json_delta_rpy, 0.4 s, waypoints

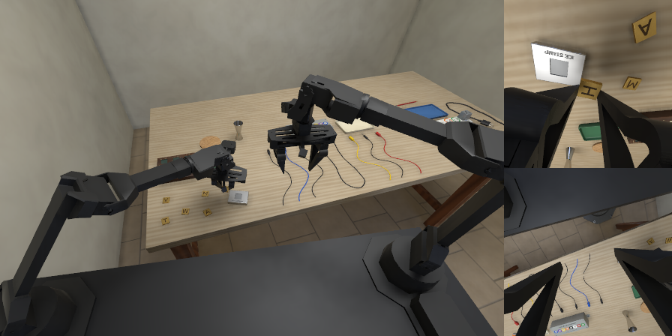R 259 -178 290, -7 1 -100, -2 100 1, 66. L 410 11 64, 23 -1 -97, 27 96 6, 24. Camera -127 -11 708, 69 -9 -72, -14 -99 0

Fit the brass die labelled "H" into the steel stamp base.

{"right": {"position": {"x": 0.0, "y": 0.1, "z": 0.0}, "rotation": {"roll": -0.1, "pitch": 0.0, "yaw": 0.1}}, "left": {"position": {"x": -11.7, "y": -29.6, "z": -16.7}, "rotation": {"roll": 0.6, "pitch": 0.0, "yaw": 2.3}, "grip": 0.21}}
